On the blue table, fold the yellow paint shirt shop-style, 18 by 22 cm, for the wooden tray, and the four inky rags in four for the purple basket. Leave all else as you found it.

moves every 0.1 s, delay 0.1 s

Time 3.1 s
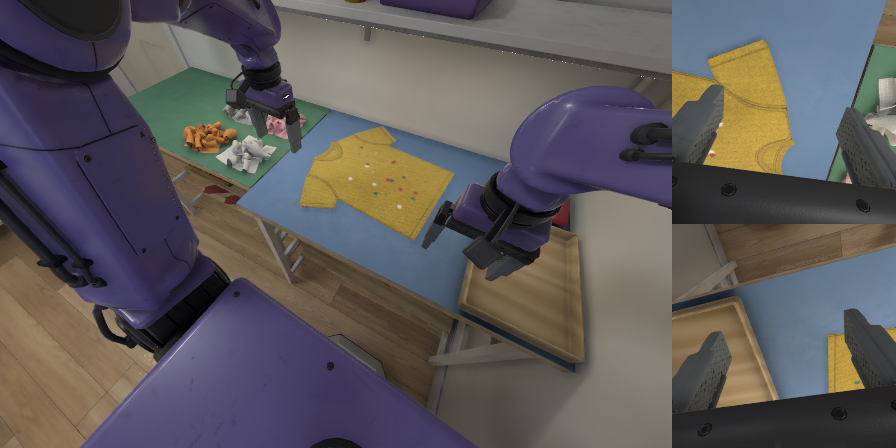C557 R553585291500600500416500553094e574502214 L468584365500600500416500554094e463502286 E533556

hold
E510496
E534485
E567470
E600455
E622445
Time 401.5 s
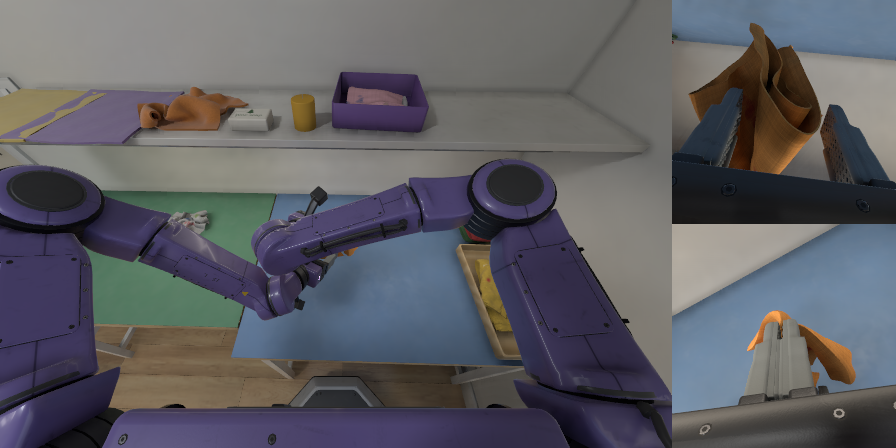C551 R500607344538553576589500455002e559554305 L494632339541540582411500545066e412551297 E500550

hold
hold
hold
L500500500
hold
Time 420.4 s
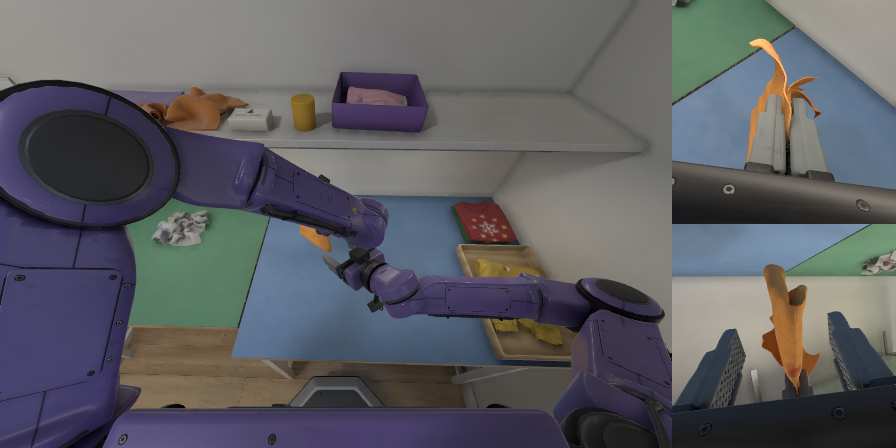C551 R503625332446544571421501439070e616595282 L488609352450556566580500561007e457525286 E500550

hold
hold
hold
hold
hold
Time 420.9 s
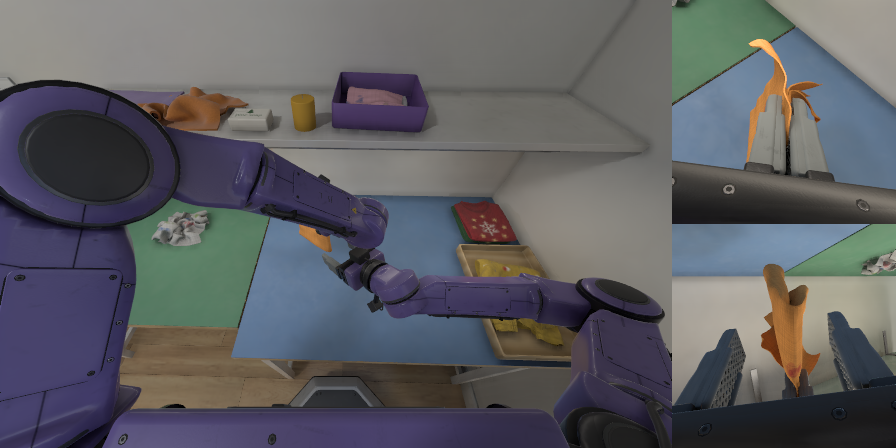C551 R503625332446544571421501439070e616595282 L488609352450556566580500561007e457525286 E500550

hold
hold
hold
hold
hold
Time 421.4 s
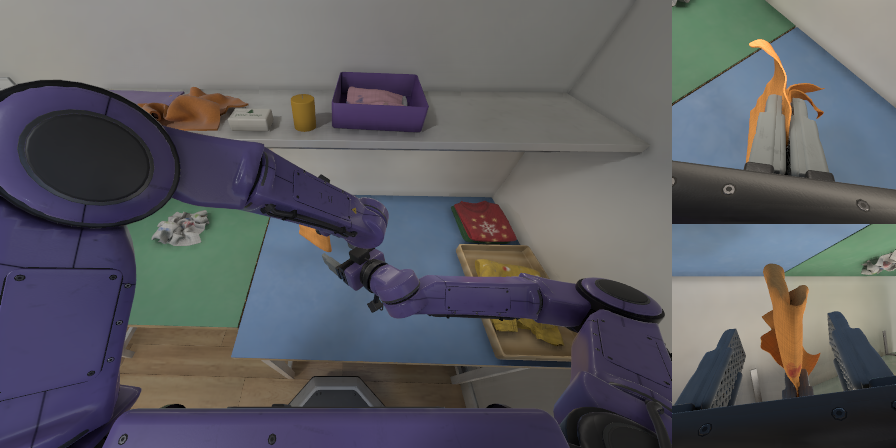C551 R503625332446544571421501439070e616595282 L488609352450556566580500561007e457525286 E500550

hold
hold
R497502503
R494505508
R490509513
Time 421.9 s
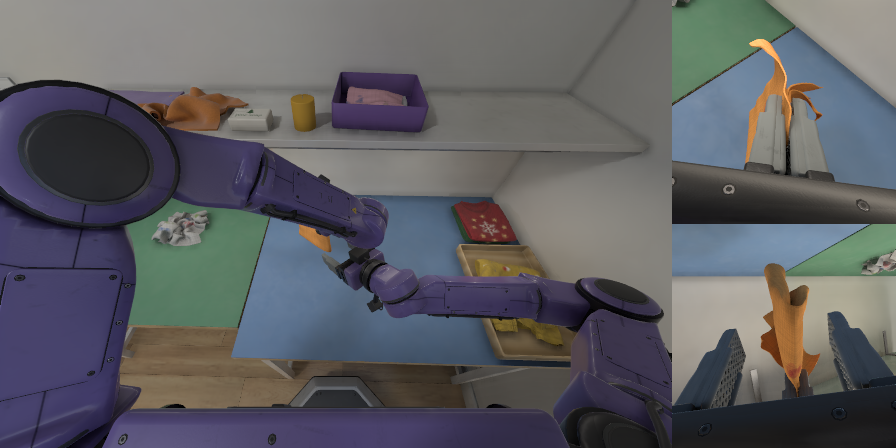C551 R502625333446544572421501439070e615596283 L488609352450556566580500561007e457525287 E500550

R487511517
R485512519
R485512520
R487510517
R491508513
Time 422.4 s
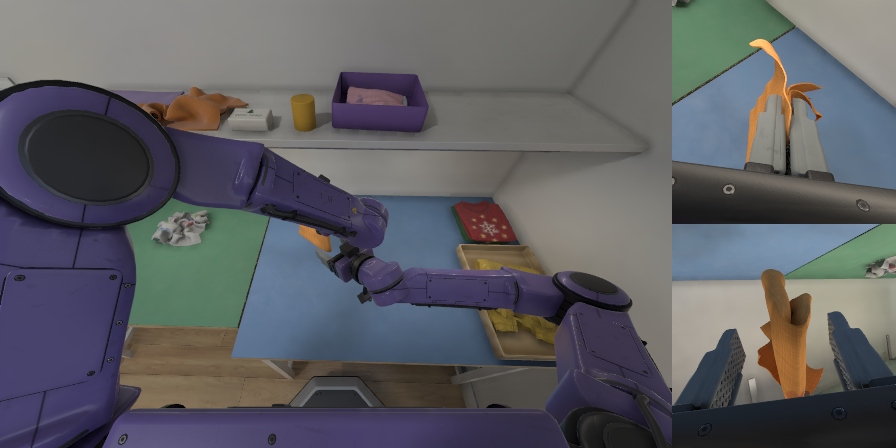C551 R497630340446544571421501439070e609598288 L488609352450556566580500561007e457525286 E500550

R494505508
R497503504499500501500
R499501501e499504499
hold
hold
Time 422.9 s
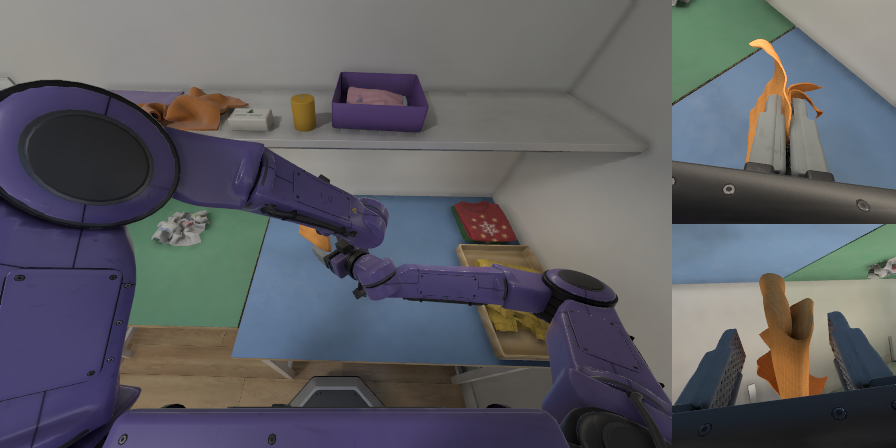C551 R495631342445544571421499439070e608599288 L488609352450556566580500561007e457525286 E500550

hold
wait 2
R500500500500500500460
R500500500500500500460
R500500500500500500460
R500499500500500500463
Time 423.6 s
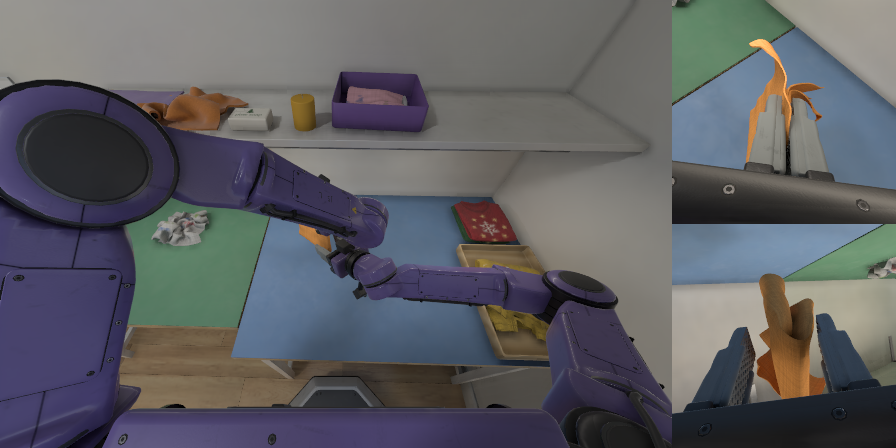C551 R495631342445544571421499439028e608599288 L488608352450556566580500561007e457525286 E500550

hold
hold
hold
hold
hold
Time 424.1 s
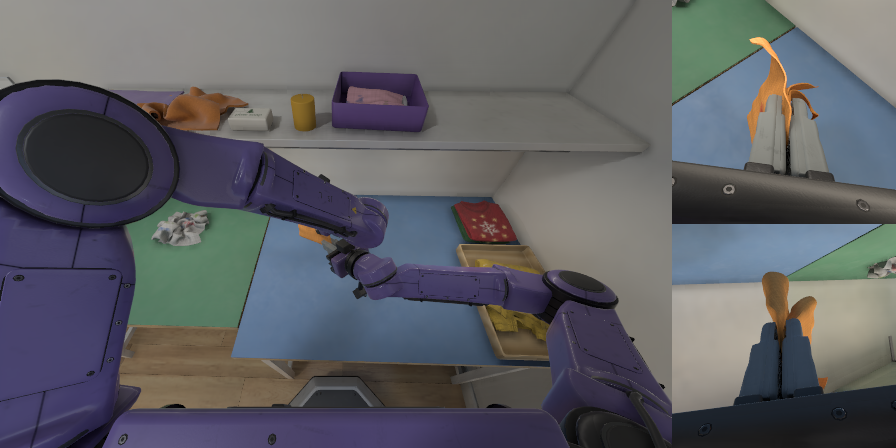C551 R495631342445544571421499439007e608599288 L488608352450556566580500561007e457525286 E500550

hold
hold
hold
hold
hold
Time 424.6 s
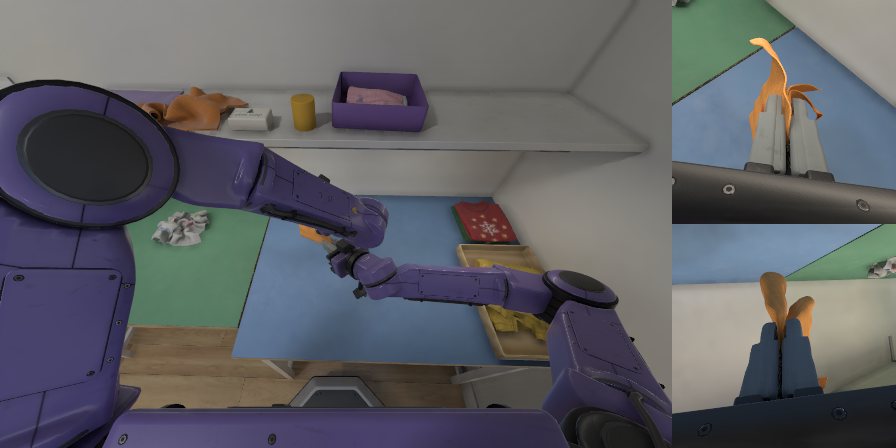C551 R495631342445544571421499439007e608599288 L488608352450556566580500561007e457525286 E500550

hold
hold
hold
hold
hold
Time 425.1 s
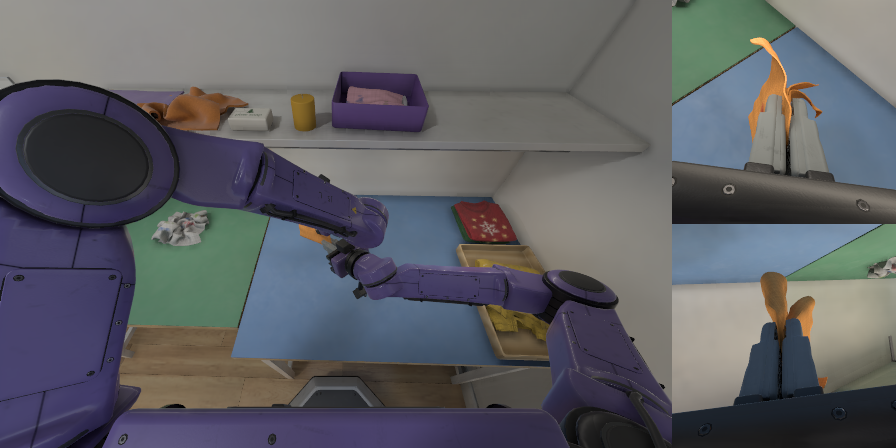C551 R495631342445544571421499439007e608599288 L488608352450556566580500561007e457525286 E500550

hold
hold
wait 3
R503501500501500497500 L500502499500500498500
R507502500501499494500 L501504499501499495500
R512503501501498489500 L502506500501498490500
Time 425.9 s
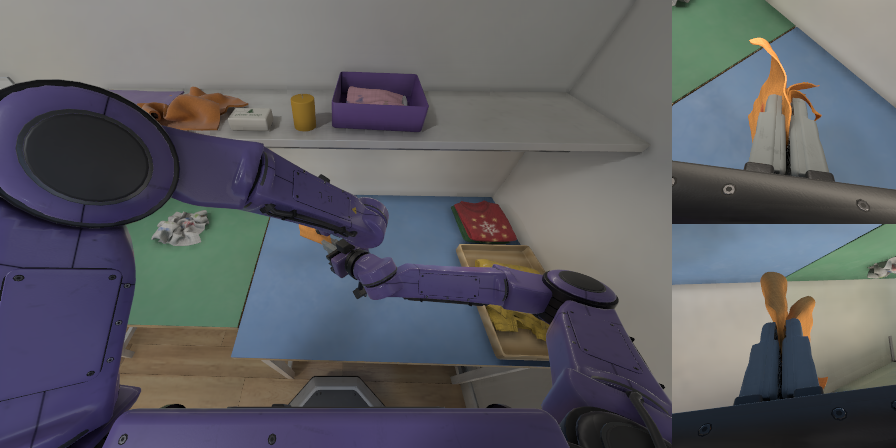C551 R496631342446545571421501439007e608599288 L488609352450556566580499561007e457525286 E500550

R515503501501497486500 L503508500502496486500
R517503502502496484500 L503510500502496484500e486501506
R517503502502496484500 L503511500502495483500e485502506
R517503502502496484500 L503511500502496483500
R517502502502496483500 L503510500502496483500
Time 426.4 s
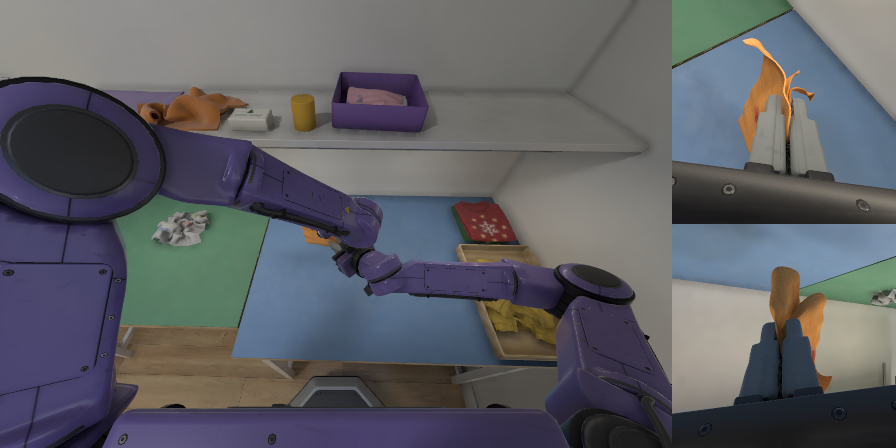C551 R502632343453553570426519435007e610593289 L489613352460564565574480565007e452525288 E500550

R516502502502496483500 L503510500502496483500
R516501502502496483500 L504509500502495483500
R515500502502496483500 L504510500502495483500
R515499502502496483500 L504510500502495483500
R514498502501496483500 L503510500502496483500e485503504
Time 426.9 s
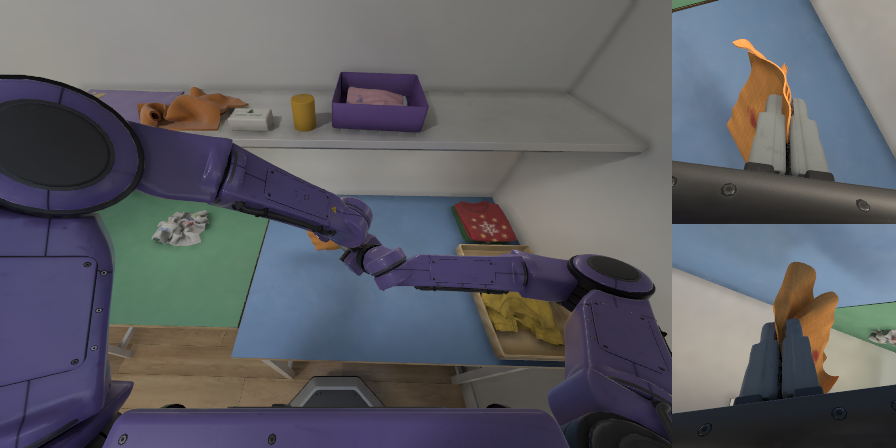C551 R508633343461561569435535433007e611586290 L490617352470570565564464568007e447526289 E500550

R514498503501496483500 L503510500502496483500e484504505
R513496503502496483500 L503510500502496483500e484505505
R513496503502496483500 L503509500502495483500e486505504
R512496503502496484500 L504509500502495483500e486505504
R511495503502496484500 L504509500502495483500
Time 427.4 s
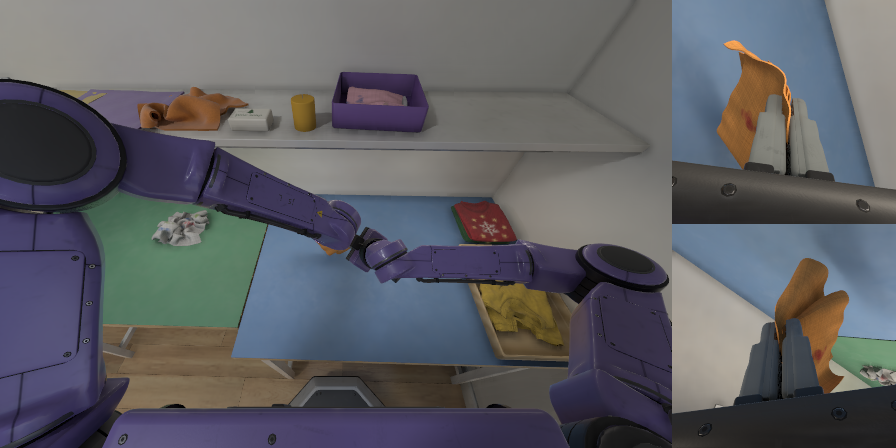C551 R514631345473567569451552430007e611581291 L492621352484574566547447571007e441527291 E500550

R509495503502496484500 L504509500503496483500
R508494503502496483500e492492507 L503509500502496483500
R508494503503496483500 L503509500502496483500
R508494503503497483500 L504509501502495483500
R507493503503497483500 L504509501502495483500
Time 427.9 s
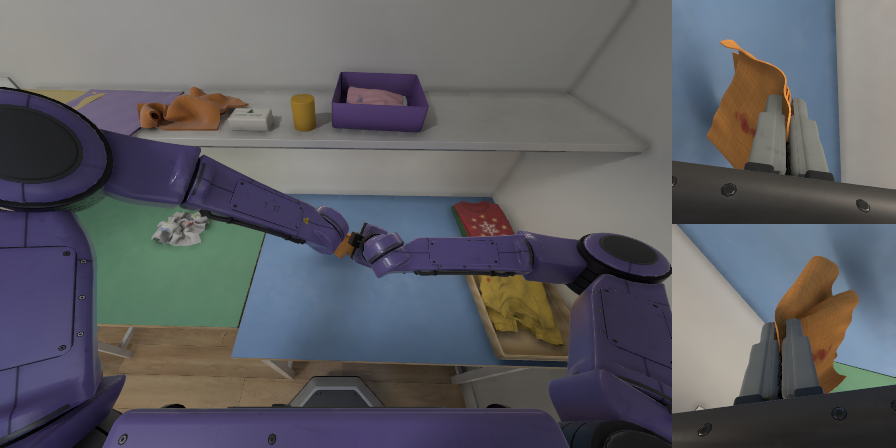C551 R518629346485570570468564430007e608577294 L494625352497574568529436571007e435530292 E500550

R506493503502496483500 L504509501503495483500
R506493503502496483500 L503508500503496483500
R505492503502496484500 L503508500502496484500
R504493502502497486500 L503507500502496486500
R502494501502498489500 L502505500501497489500
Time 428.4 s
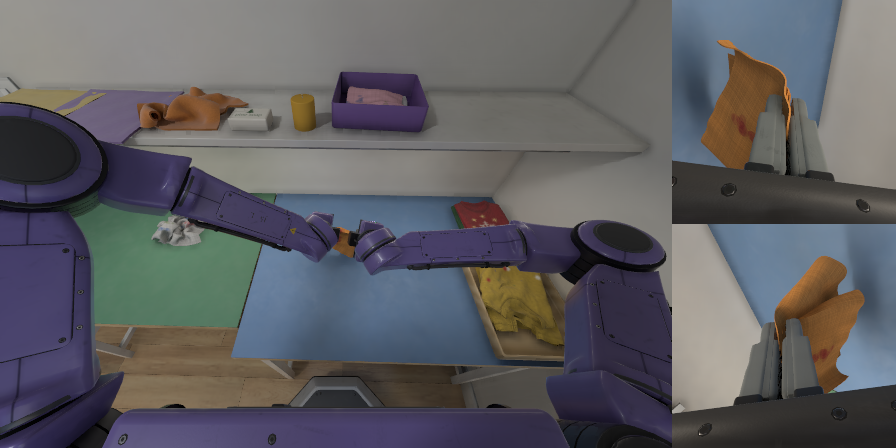C551 R520626347497569572487571431007e604573297 L495628352509571570509429570007e430534295 E500550

R502497501
hold
hold
hold
hold
R500506500501500500500e500507500 L500507501502499500500e500508505
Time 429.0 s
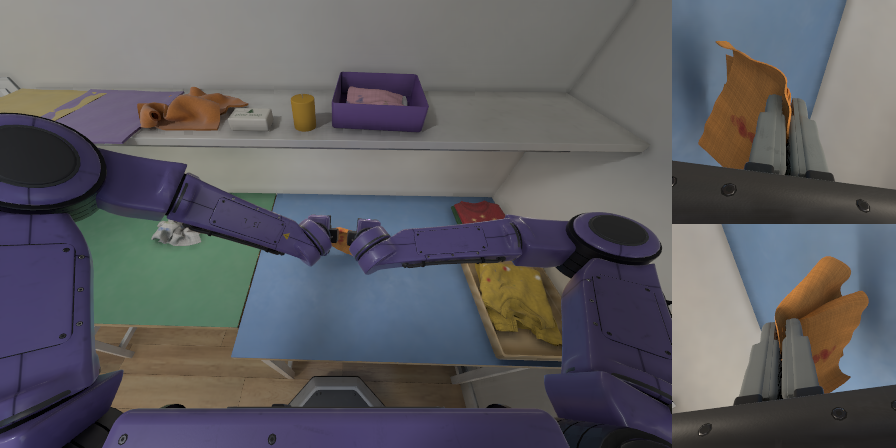C551 R520626347500569573492572432007e602571298 L495629352512570571504428570007e428535295 E500550

R500513499502500500500e500511501 L500514501504499499500
R500523499505500500500 L500523501506499499500
R500529498507500499500 L500529500507499499500
R499533494507500499500 L500533496507499499500
R499533490506500500500e495523501 L500533492507499499500
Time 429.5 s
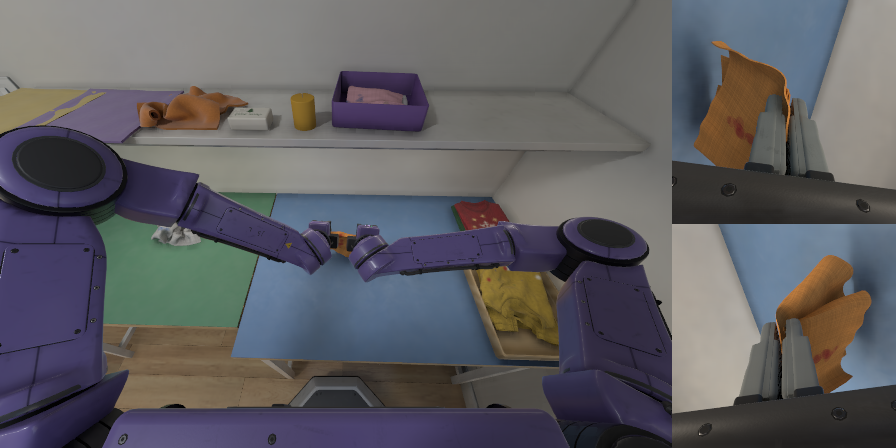C551 R520633347500565576492576435007e601577298 L495636353512565575503424565007e430543300 E500550

R498530482504499500500 L499530484
R498526476 L498526477503500499500
R498522471 L498522471
R498521468 L497520468
R497521468499500500500 L497521467499500500500
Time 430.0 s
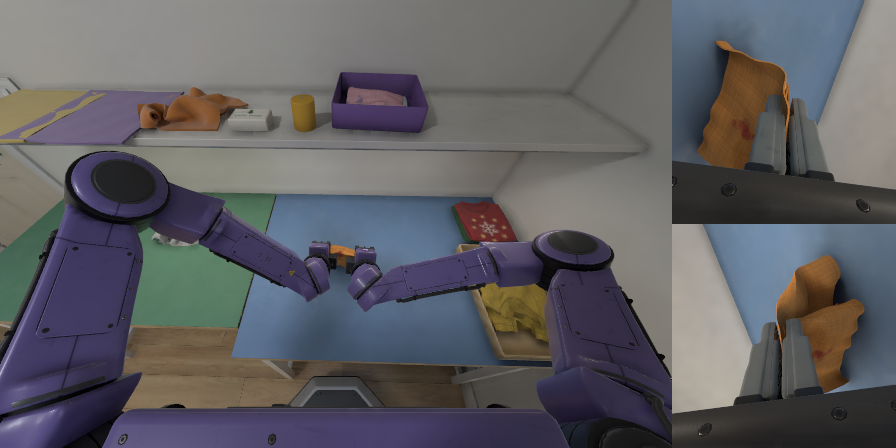C551 R520645338500561579492579439007e599585299 L495648344512561578502421561007e432552304 E500550

R497522468 L497522468e502518506
R497521468498500500500 L497522469498500500500
R497521469497500500500 L497521469497500500500
R497517473e495518498 L497518473
R498513479 L498514479
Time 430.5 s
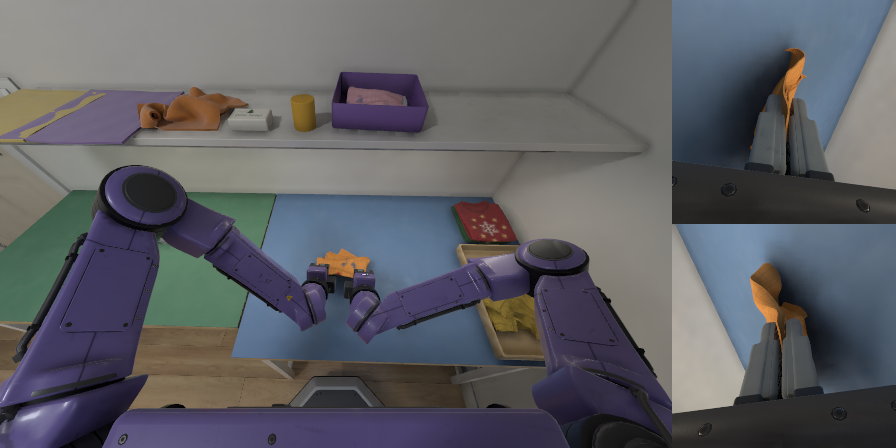C551 R519653326500563577492577437007e597591298 L494656332513563577502422563007e434559306 E500550

R499508487 L499509487
hold
hold
hold
hold
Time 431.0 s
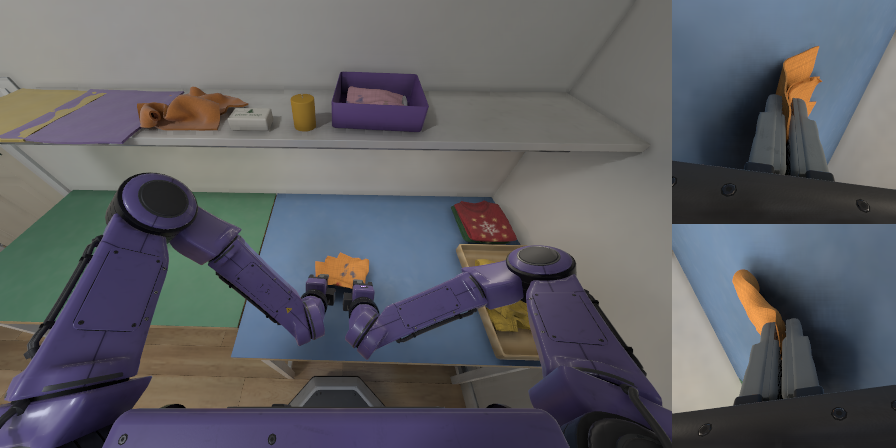C551 R518655322500564577492577436007e596594298 L493658328513563576502423564007e435561306 E500550

R500500500500500500515 L500500500500500500514
R500500500500500500511 L500500500500500500511
hold
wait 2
R500499499 L500499499
R500497497 L499497497
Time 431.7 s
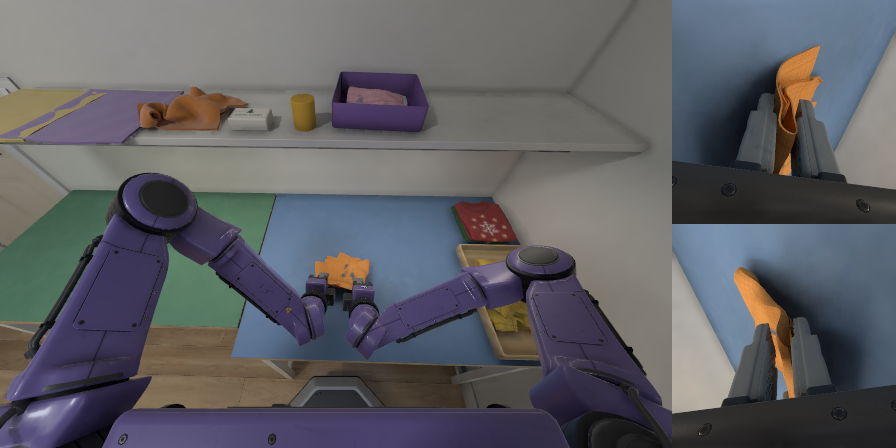C551 R518655322500564577492577436018e596594298 L493658328513563576502423564018e435561306 E500550

R500493492 L498493492
R500489487 L498489487
R500484482 L497484482
R501480478499500500500 L496480478499500500500
R502476474497500500500 L494476475497500501500
